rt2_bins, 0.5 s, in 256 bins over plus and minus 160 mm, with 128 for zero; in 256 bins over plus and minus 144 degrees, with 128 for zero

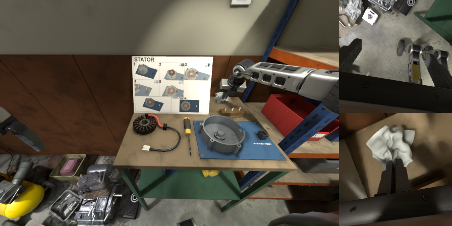R 589 -471 70, 40 -18 -90, -41 -91 0, 4. L 381 339 153, 0 0 -100, 0 -100 0, 110. Base. Head -14 40. Camera 122 -21 419, 74 -19 -65, -25 -97 0

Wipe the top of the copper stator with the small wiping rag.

0 118 130 156 128 128 128 242 128 128 128 128 128 128 0 128 128 128 128 128
